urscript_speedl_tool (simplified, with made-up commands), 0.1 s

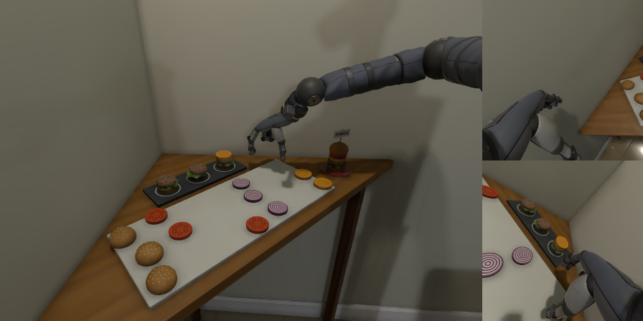R 74 371 740, -1 100 1, -88 -1 48, 82, tips 15 -2 125, 24 95 125, 7 95 126, -10 40 66, -22 39 59. L -251 118 158, 0 100 0, 91 0 -41, 96, tips 15 12 123, 21 -106 124, 4 -106 125, -13 -107 122, -28 -104 102. Camera 443, -1 47 88, 100 1 0

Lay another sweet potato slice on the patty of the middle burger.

right: speedl(in_tool([-0.038, -0.220, 0.020, 0.02, -0.02, -0.38]), a=5)
right: rq_move(36)
right: set_thumb([0.000, 0.000, 0.000])
right: set_index([0.000, 0.000, 0.000])
right: set_middle([0.000, 0.000, 0.000])
right: set_ring([0.000, 0.000, 0.000])
right: set_little([0.000, 0.000, 0.000])
left: speedl(in_tool([0.001, 0.000, 0.000, 0.00, 0.00, 0.00]), a=5)
left: rq_move(0)
left: set_thumb([0.000, 0.000, 0.000])
left: set_index([0.000, 0.000, 0.000])
left: set_middle([0.000, 0.000, 0.000])
left: set_ring([0.000, 0.000, 0.000])
left: set_little([0.000, 0.000, 0.000])
